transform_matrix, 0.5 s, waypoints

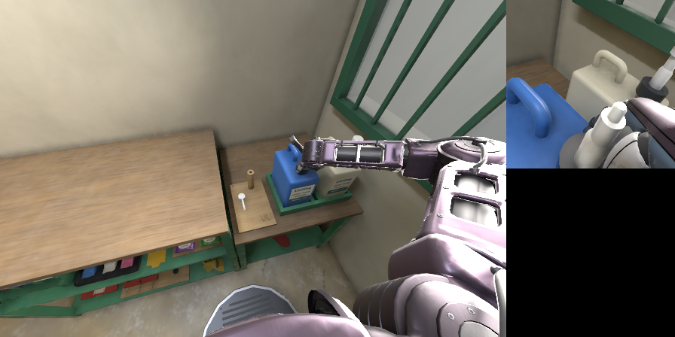R 499 -315 255, 31 20 -93, 33 -94 -9, 54, tips 4 7 103, 21 73 106, 6 74 106, -8 36 47, -18 35 43. Base. Head -14 49. Camera 127 -22 735, 64 -16 -75, -25 -97 0
matrix: 0.893 0.330 0.307 0.499 0.279 -0.940 0.198 -0.315 0.354 -0.091 -0.931 0.255; gripper: 0.054; thumb: 0.004 0.007 0.103; index: 0.021 0.073 0.106; middle: 0.006 0.074 0.106; ring: -0.008 0.036 0.047; little: -0.018 0.035 0.043
base: 0.000 0.000 0.000
head: -0.251 0.850

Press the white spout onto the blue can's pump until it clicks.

matrix: 0.841 0.464 0.277 0.499 0.400 -0.879 0.257 -0.315 0.363 -0.106 -0.926 0.306; gripper: 0.059; thumb: 0.013 0.003 0.104; index: 0.020 0.075 0.105; middle: 0.005 0.074 0.106; ring: -0.008 0.034 0.053; little: -0.018 0.032 0.048
